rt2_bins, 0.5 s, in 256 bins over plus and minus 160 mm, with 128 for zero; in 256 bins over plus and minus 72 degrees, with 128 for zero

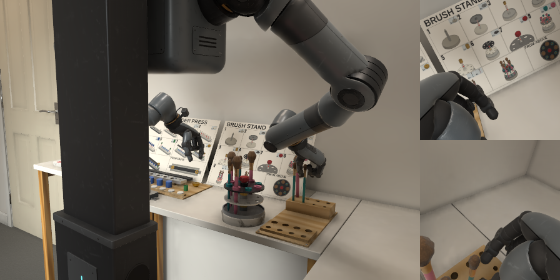R 559 -161 946, 32 29 -90, 53 -84 -8, 9, tips 17 28 124, 25 64 125, 6 44 75, -13 40 67. L 417 209 975, 0 -26 -97, -99 -10 2, 20, tips 17 -21 123, 26 -71 124, 6 -44 75, -13 -40 67. Base. Camera -528 -605 1250, 77 61 -17, 62 -78 1

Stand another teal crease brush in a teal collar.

0 134 135 127 128 128 128 255 128 134 128 128 122 128 128 128 128 128 128 128 128 128 128 128 128 128 201 128 128 128 128 128 128 128 128 128 128 128 128 128 128 128
